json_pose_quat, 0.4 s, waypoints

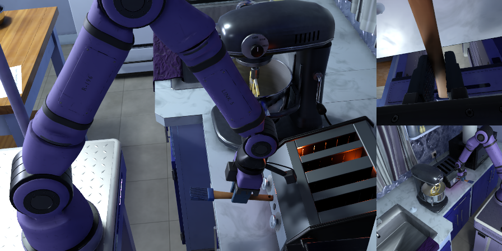R 669 -38 96, -23 1 -97, -3 -100 0, 17. Camera 559 -749 920, 0 77 -64, 100 -6 -7
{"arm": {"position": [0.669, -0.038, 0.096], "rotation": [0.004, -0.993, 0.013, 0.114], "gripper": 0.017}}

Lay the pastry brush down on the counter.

{"arm": {"position": [0.635, -0.036, 0.101], "rotation": [-0.001, -0.995, -0.050, 0.085], "gripper": 0.000}}
